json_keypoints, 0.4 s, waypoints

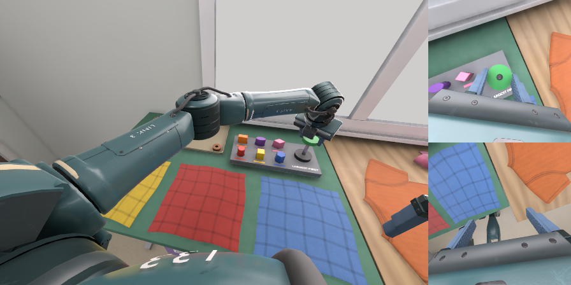R 328 -257 965, 0 0 -100, 0 -100 0, 110. L 633 -98 900, 46 -19 -87, -40 -92 -1, 49. Base. Head 24 41. Camera 106 34 1254, 69 31 -66, 41 -91 0
{"right": {"points": [328.0, -256.9, 1085.0, 328.0, -192.0, 965.0, 328.0, -322.0, 965.1]}, "left": {"points": [578.4, -75.2, 1004.2, 619.7, -129.7, 899.7, 647.2, -66.1, 900.4]}, "base": [0.0, 0.0, 0.000], "head": [0.421, 0.720]}

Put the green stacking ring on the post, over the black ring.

{"right": {"points": [328.1, -256.7, 1085.2, 328.1, -191.7, 965.2, 328.1, -321.7, 965.2]}, "left": {"points": [579.1, -77.4, 1002.0, 622.5, -127.5, 897.7, 646.1, -73.1, 898.2]}}
